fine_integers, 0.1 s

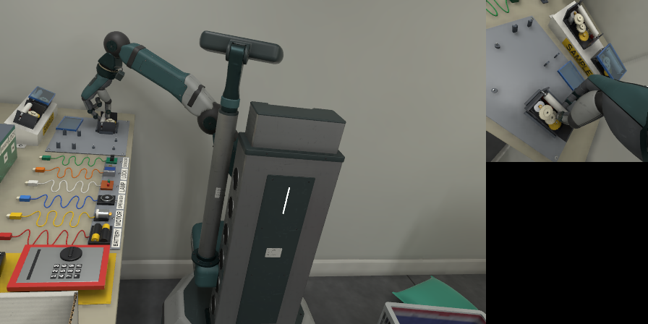R 235 518 819, 14 -33 -93, -1 94 -34, 2, tips 16 35 124, 17 58 125, 6 45 63. Base. Camera -1038 365 1290, 88 -23 -41, -18 -97 16
23477,51837,81922,-565,29623,-5096,228,1590,3455,12397,1660,5843,12527,631,4524,6260,0,0,0

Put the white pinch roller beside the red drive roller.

23471,51842,81929,-576,29639,-5089,0,1690,3955,12297,1660,5342,12427,628,4524,6247,17,0,1
